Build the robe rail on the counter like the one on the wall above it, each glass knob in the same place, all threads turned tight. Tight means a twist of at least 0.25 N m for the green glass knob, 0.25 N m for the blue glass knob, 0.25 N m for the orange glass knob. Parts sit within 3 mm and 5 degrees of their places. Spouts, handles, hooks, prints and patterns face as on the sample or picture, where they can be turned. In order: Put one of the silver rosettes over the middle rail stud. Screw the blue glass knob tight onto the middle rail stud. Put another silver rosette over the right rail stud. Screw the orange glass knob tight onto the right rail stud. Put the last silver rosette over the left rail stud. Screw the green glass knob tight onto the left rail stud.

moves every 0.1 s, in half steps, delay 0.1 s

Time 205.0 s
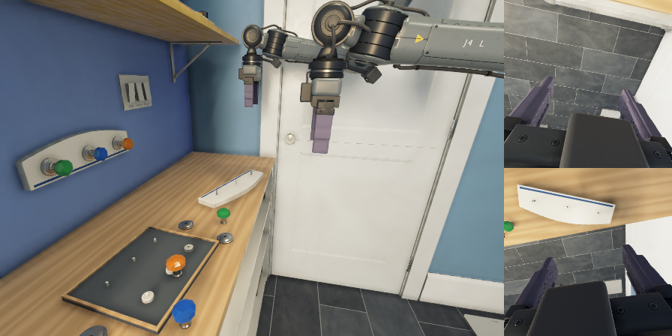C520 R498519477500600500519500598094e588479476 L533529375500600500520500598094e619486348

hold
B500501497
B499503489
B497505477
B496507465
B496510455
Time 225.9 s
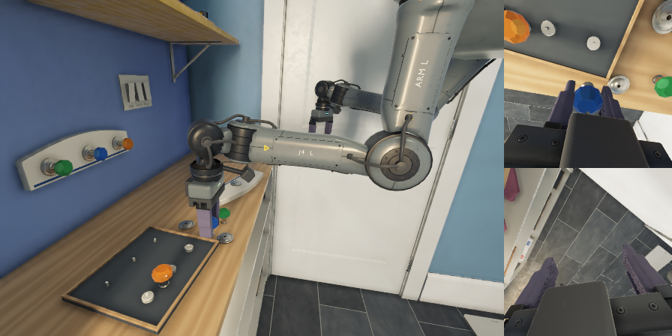C520 R577560521500600500583500556094e639520456 L475579370500600499519501598036e560528354

L509502601500496500500
L509502601502496499500
L511502600503494501500
L511500600
L511500600500496500500
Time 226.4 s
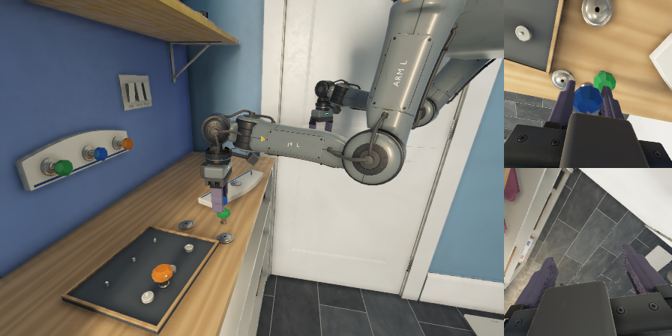C520 R577560521500600500583500556094e640520456 L477580398500600500515500599036e554528358

L509502601500494500500
L510502602
L512502602502496499500
L511502600502496499500
L509500601500496500500
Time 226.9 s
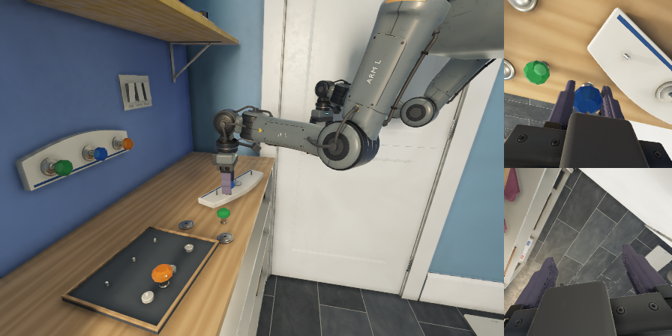C520 R577560521500600500583500556094e640520456 L481581429500600500510500600036e546526372

L509500601500496500500
L510502598501496502500
L511502593501496502500
L509502577502496499500
L505502557502490499500
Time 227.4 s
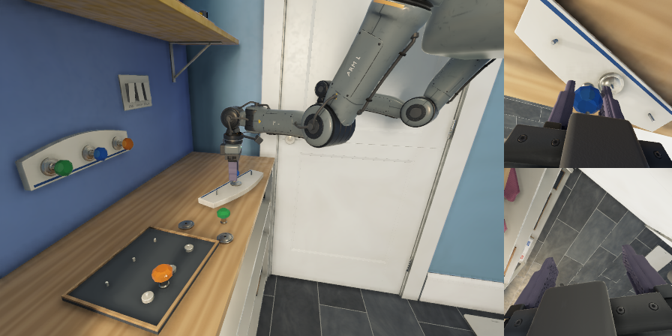C520 R577560521500600500583500556094e640520456 L484582456500600499506501600036e541519392

L502502529500456500500
L500500509500418500500
L500500500500402500500
L499500498500398500500
L500500500500398500500
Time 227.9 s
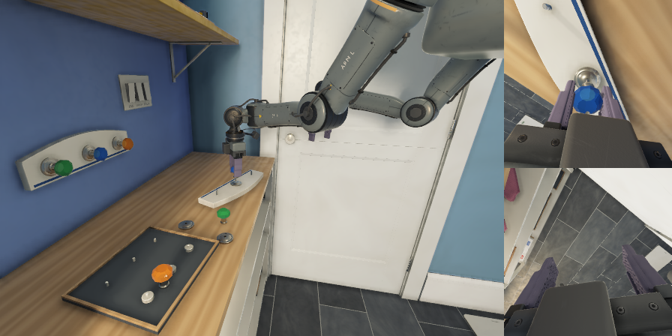C520 R577560521500600500583500556094e640520456 L484582464500600500454500589036e541514403

L500498500498402501500
L500498500498410501500
L500500500500422500500
L500500500500438500500
L500500500498456501500
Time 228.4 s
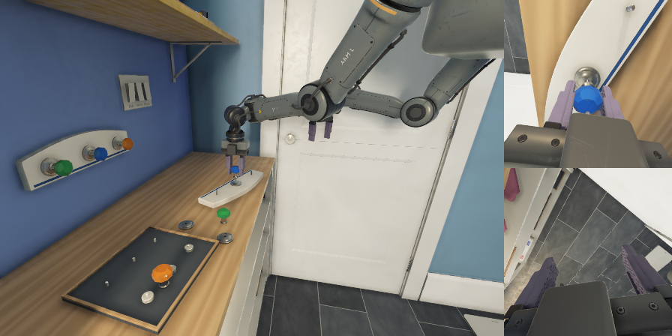C520 R577560521500600500583500556094e639520456 L484582464500600500402500520036e543507413

L500500500498476501500
hold
hold
hold
L498508501
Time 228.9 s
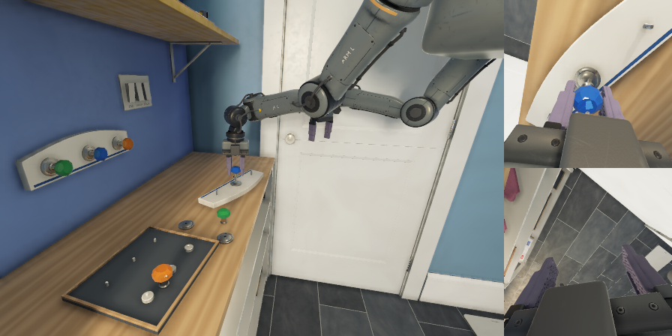C520 R577560521500600500583500556094e639520456 L484582464500600499400500499036e543506415

L500516500
L502520499
L502520499
L500512500
hold
